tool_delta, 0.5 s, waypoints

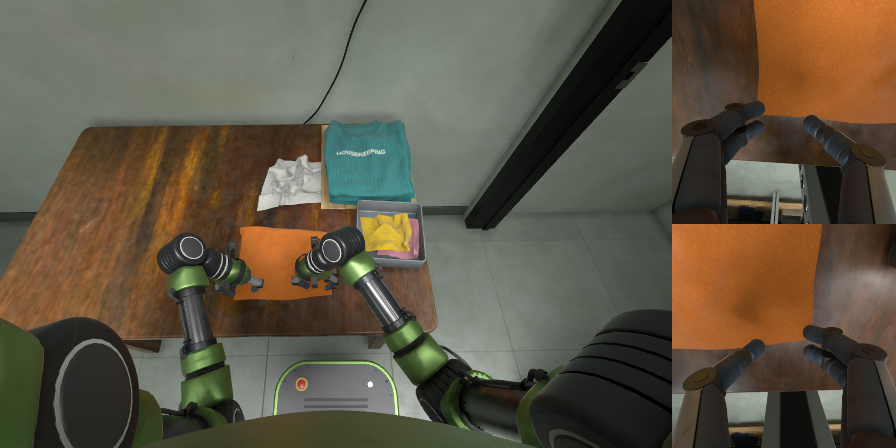R -52 811 275, 2 100 0, 99 -2 10, 40, tips 0 -29 145, 12 28 146, -12 28 147. L -252 809 262, -2 100 0, 100 2 0, 40, tips 0 29 146, 12 -28 146, -12 -28 147. Base. Head 0 60. Camera 859, 0 87 50, 100 0 0

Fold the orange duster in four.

R499498533500500499501t500500500i500500500m500500500 L503500534500500498501t500501499i500499500m500499500 B500500500 E501500
